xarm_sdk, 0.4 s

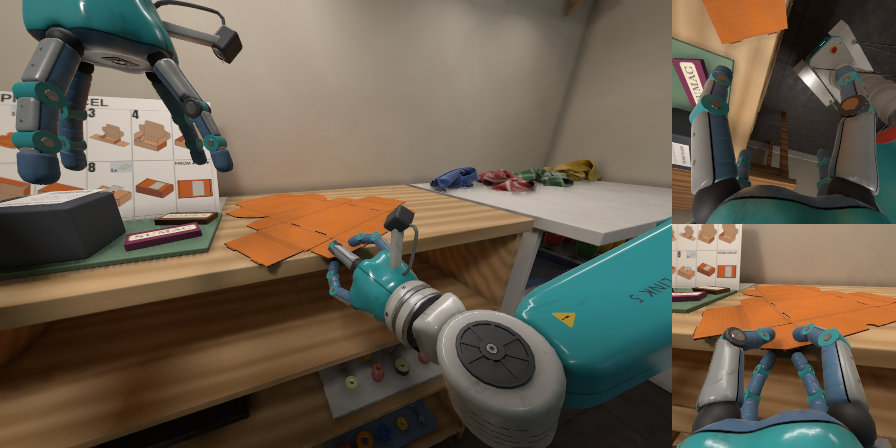R 474 20 3, 85 53 -1, 37 -61 -70, 31, tips 0 -22 123, 22 0 123, 0 22 123, -22 0 123. L 368 200 148, 0 0 -100, 0 -100 0, 126, tips 0 73 123, 73 0 123, 0 -73 123, -73 0 123. Base. Camera 171 8 160, 94 8 -33, 9 -100 0
right.set_servo_cartesian([474.1, 20.1, 2.9, -91.0, -45.3, -57.1])
right.set_gripper_position(207)
right.move_thumb(0.0, -22.1, 123.1)
right.move_index(22.0, 0.0, 123.2)
right.move_middle(0.0, 22.0, 123.2)
right.move_ring(-22.0, 0.0, 123.2)
left.set_servo_cartesian([368.3, 199.7, 147.7, -180.0, 0.1, 0.0])
left.set_gripper_position(850)
left.move_thumb(0.0, 72.7, 123.1)
left.move_index(72.8, 0.0, 123.1)
left.move_middle(0.0, -72.8, 123.1)
left.move_ring(-72.8, 0.0, 123.1)
base.move(0.0, 0.0, 0.0)

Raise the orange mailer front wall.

right.set_servo_cartesian([478.7, 23.5, 2.9, -91.1, -45.3, -57.0])
right.set_gripper_position(196)
right.move_thumb(0.0, -20.1, 123.0)
right.move_index(20.2, 0.0, 123.3)
right.move_middle(0.0, 20.2, 123.3)
right.move_ring(-20.2, 0.0, 123.3)
